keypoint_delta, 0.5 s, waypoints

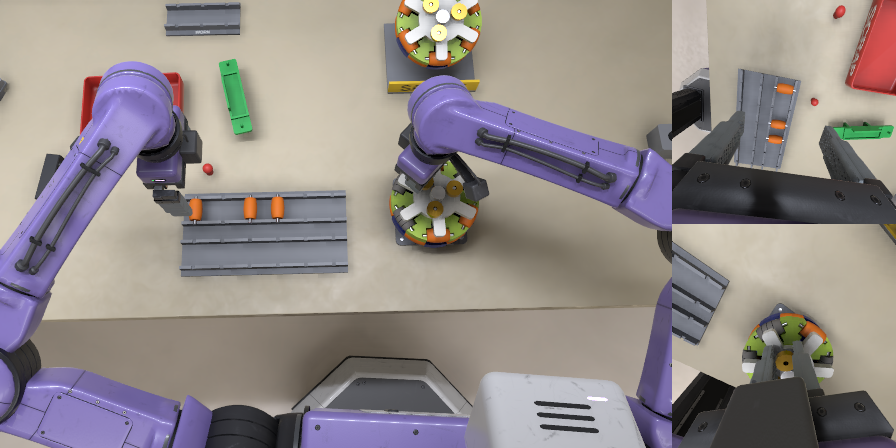R 134 864 335, 0 100 0, 67 0 74, 24. L -219 788 307, 0 100 0, -3 0 100, 94. Base. Camera 963, 0 96 29, 100 0 0

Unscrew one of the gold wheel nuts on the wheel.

R497500493532499474468500526 L500500499 B500500500
